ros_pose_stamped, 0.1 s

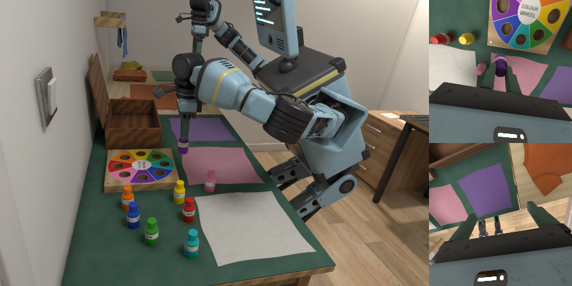R 467 -249 321, 0 0 -100, 0 -100 0, 110. L 559 255 168, 0 0 -100, 0 -100 0, 21. Base. Camera 660 1063 551, -21 -87 -44, -98 19 11
right_pose: {position: {x: 0.4673, y: -0.2490, z: 0.3212}, orientation: {x: -1.000, y: 0.000, z: -0.001, w: 0.000}}
right_gripper: {position: 0.1100}
left_pose: {position: {x: 0.5592, y: 0.2550, z: 0.1683}, orientation: {x: -1.000, y: -0.001, z: 0.001, w: 0.000}}
left_gripper: {position: 0.0210}
base: {forward: 0.0000, left: 0.0000, turn_left: 0.000}

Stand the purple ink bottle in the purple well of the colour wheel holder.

right_pose: {position: {x: 0.4680, y: -0.2490, z: 0.3209}, orientation: {x: -1.000, y: 0.000, z: 0.000, w: 0.000}}
left_pose: {position: {x: 0.5598, y: 0.2548, z: 0.1682}, orientation: {x: -1.000, y: 0.000, z: 0.001, w: 0.000}}
left_gripper: {position: 0.0153}
base: {forward: 0.0524, left: 0.0000, turn_left: 0.000}
